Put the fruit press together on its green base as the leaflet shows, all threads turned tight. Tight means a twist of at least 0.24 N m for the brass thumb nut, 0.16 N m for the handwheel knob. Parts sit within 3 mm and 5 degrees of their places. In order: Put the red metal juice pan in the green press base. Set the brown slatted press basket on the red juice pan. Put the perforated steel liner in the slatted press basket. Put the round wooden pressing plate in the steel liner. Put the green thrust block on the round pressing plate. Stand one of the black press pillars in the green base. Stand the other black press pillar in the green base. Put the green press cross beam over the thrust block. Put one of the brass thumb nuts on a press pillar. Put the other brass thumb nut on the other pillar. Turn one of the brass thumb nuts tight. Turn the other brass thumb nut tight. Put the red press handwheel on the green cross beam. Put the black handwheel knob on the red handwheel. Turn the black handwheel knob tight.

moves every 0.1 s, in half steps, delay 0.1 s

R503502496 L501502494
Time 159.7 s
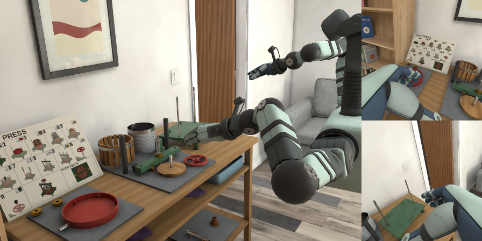C517 R572562602413548513515500599081t513490603i518589604m503590605r489590602e668535584 L513589495483557581598504517081t513510603i518411604m503411605r489410602e555583397

R499496494 L501494492
R500486492e494500521 L501484492e490446519
R501470492e494482521 L501472492e490432519
R501458492e496472524 L501460492e490420519
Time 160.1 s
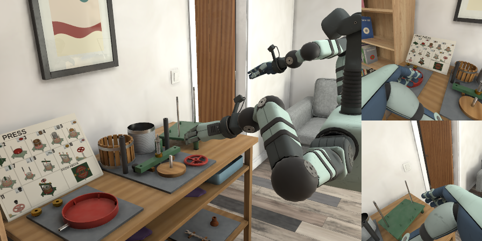C517 R572559602413548513515500599081t513490603i518589604m503590605r489590602e668534584 L513587495483557581598505517081t513510603i518411604m503411605r489410602e555582397

R501450494e496470522 L501450492e492412519
R501446494e496470520 L501446492e492410519
R501452494e494472521 L501452492e492414519
R501456492e496474522 L501460492e492418519
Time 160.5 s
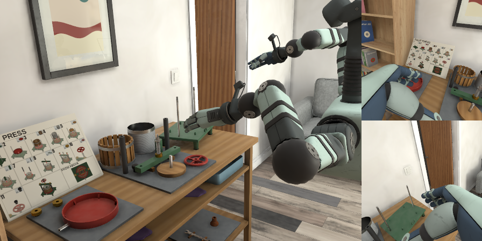C517 R572550602414549513515500599081t513490603i518589604m503590605r489590602e668525584 L513577495483557581598505517081t513510603i518411604m503411605r489410602e555572397

R501458492e496474522 L500462492e490420519
R501458492e496474522 L501460492e490420519
R501454492e496472522 L501458492e490416519
R501454492e496472524 L501458492e490416519
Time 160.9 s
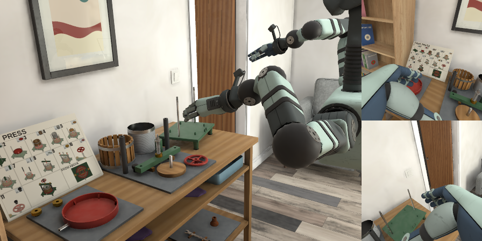C517 R572540602414549513515500599081t513490603i518589604m503590605r489590602e668516584 L513567495483557581598504517081t513510603i518411604m503411605r489410602e555563397

R501456492e496472524 L501458492e490418519
R501462492e495474526 L501464492e490420519
R501474492e493480527 L501478492e490428519
L501492492
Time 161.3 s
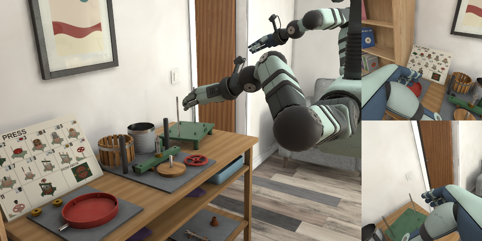C517 R572531602413548513515500599081t513490603i518589604m503590605r489590602e668506584 L513559495483557581598505517081t513510603i518411604m503411605r489410602e555554397

hold
hold
R499500494
hold
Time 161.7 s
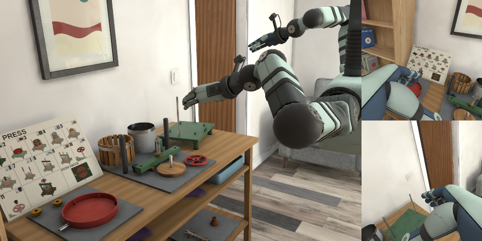C517 R572531602413548513515500599081t513490603i518589604m503590605r489590602e668504584 L513559495483557581598504517081t513510603i518411604m503411605r489410602e555553397

R501502492502498500500t500502501i500498501m500498500r500498500 Lt500498501i500502501m500502500r500502500
R507512495508486500500t500505501i500495501m500494500r500495500 Lt500495501i500505501m500506500r500506500
R513522498515474499500t500508501i500492501m500491500r500492500 Lt500492501i500508501m500509500r500509500
R518526501519470497500t500507500i500490500m500490500r500490500e542580581 Lt500490500i500510500m500510500r500510500
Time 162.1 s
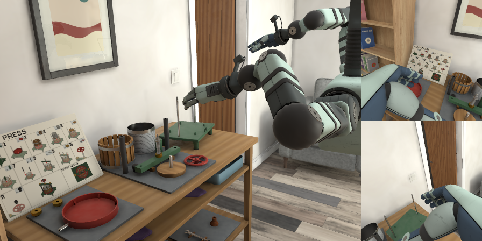C517 R573533602413548509508496600079t513493604i518585605m503586605r490586602e670506586 L513559495483557581598504517079t513507604i518415605m503414605r490414602e555553397

R518522499518468499500t500505500i500496500m500495500r500495500e542592581 Lt500489500i500510500m500510500r500510500
R515528497517468497500t500505500i500496500m500495500r500495500e538606580 Lt500489500i500510500m500511500r500510500
R513528496517468497500t500506501i500497500m500498500r500497500e536620576 Lt500489500i500510500m500511500r500511500
R511526496518468499500t501519500i500489500m500494500e536628566 Lt500489500i500511500m500511500r500511500
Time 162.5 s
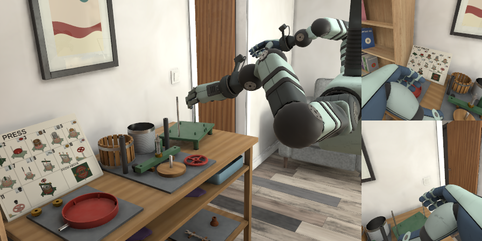C517 R577538604413549495485482597064t513501604i518577605m503577605r490578602e679521599 L513559496483557581598505517053t513494604i518428605m503428605r490427602e555553397

R513524496518468499500t500501500i500499500m500499500e537632554 Lt500496500i500502500m500501500r500506500
R517526497517468497500t500509499i500495500m500496500e536630537 Lt501483497i500509499m500505499r500505500
R516526499517468497500t499492500i500504500m500501500e537620521 Lt499500500i500502500m500503500r500502500
R515524499518468499500t500494500e533610510 Lt500499500i500503500m500505500r500503500
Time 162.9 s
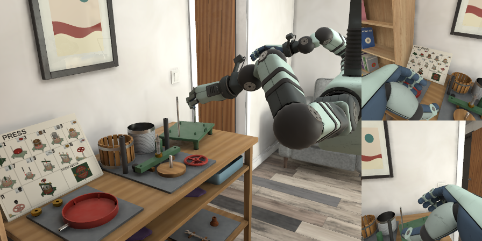C517 R579544605416552482463470588050t513510605i518571606m503574605r490576602e687543608 L513559495483557581598504517032t513480604i518437605m503435605r490436602e555553397

R515524499518470499500 Lt500493499i500506499m500503500
R515524499519470497500 Lt502478494i500513497m500505498r500501500
R513520496517470497500 Lt500498500i500502500m500501500
R509512496510482500500 Lt499509502i500494501m500499501
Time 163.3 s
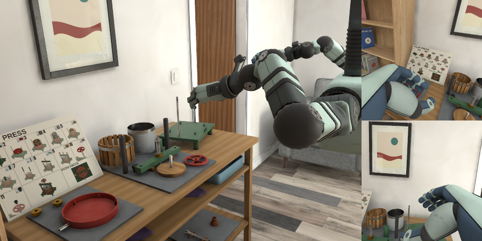C517 R582549606421555473447460575059t513503605i518575606m503575605r490576602e694561609 L513559496483557581598505517019t513474603i518444604m504439605r490438602e555553397

Lt499514503
R500498490
hold
hold
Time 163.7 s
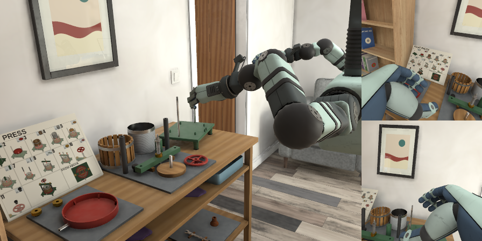C517 R583551606423557470441457568059t513503605i518575606m503575605r490576602e696566608 L513559495483557581598504517031t513482604i518439605m503439605r490438602e555553397

hold
R502498490 L502500490
R503496486 L503500486
hold
L500498488
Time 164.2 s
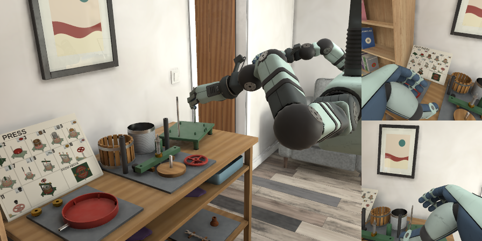C517 R583551606423557470441457569059t513503605i518575606m503575605r490576602e696565608 L513559495483557581598504517032t513483604i518438605m503439605r490438602e556554397

hold
hold
L501500492
B504501501
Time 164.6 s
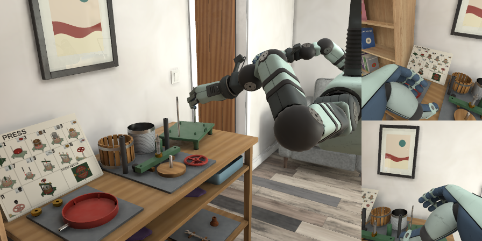C517 R583550605423557470441457569059t513503605i518575606m503575605r490576602e695565608 L513558495483557581598504517032t513483604i518438605m503439605r490438602e556554396

B511505505
B520509509
B529513512
B537516515
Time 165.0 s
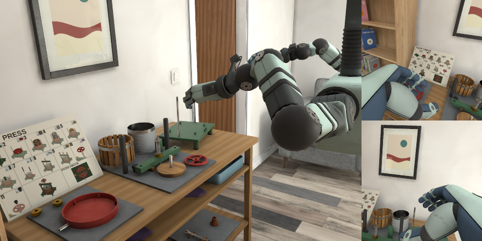C517 R576550605424556468440457567059t513503605i518575606m503575605r490576602e689565609 L508558493482557580598505519032t513483604i518438605m503439605r490438602e552554396

B544520518
B549522521
B553524522
B553525523
